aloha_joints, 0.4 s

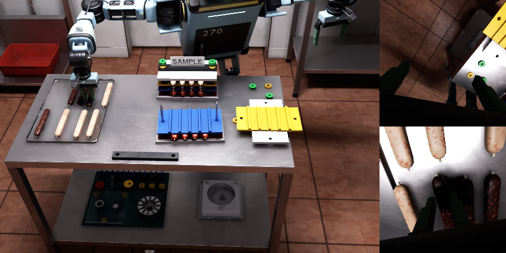R joints 111 112 -98 101 -91 80 1, 251 -658 35, -1 0 -100, -21 -98 0, 26. L joints 140 60 -88 102 108 -110 50, 452 342 292, 1 0 -100, 7 -100 0, 110. Torso joints 427. Base. Camera 1788 -500 1228, -71 14 -69, 22 98 -3
[2.437, 1.047, -1.531, 1.779, 1.883, -1.925, 0.864, 1.00, 1.942, 1.948, -1.707, 1.760, -1.585, 1.392, 0.022, 0.24, 0.427, 0.000, 0.000, 0.000]

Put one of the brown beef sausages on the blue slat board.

[2.438, 1.045, -1.531, 1.777, 1.883, -1.926, 0.865, 1.00, 1.967, 1.941, -1.764, 1.751, -1.599, 1.359, 0.019, 0.19, 0.426, 0.000, 0.000, 0.000]
